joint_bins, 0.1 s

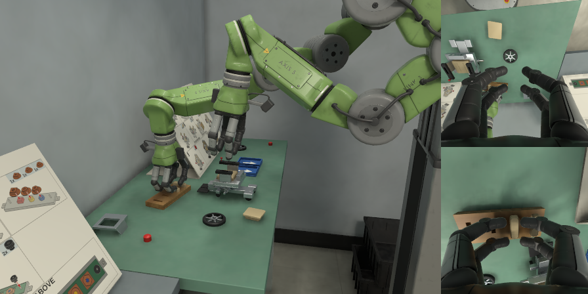R joints -30 46 16 19 142 104 -86, 580 64 823, -2 -13 -99, -10 -99 13, 19, tips 18 -19 130, 18 17 129, -18 16 129, -18 -16 129. L joints -5 -56 88 93 63 -155 -20, 375 183 999, 17 3 -99, -1 100 3, 23, tips 19 20 147, 18 -20 147, -18 -20 147, -18 19 146. Torso joints 735. Base. Camera 119 918 1245, 32 -90 -29, -94 -34 -1

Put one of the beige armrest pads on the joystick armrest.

128 130 125 128 129 126 129 47 128 128 128 128 128 128 128 128 128 128 128 128 128 128 128 128 128 128 128 48 128 128 128 128 128 128 128 128 128 128 128 128 128 128 128 128
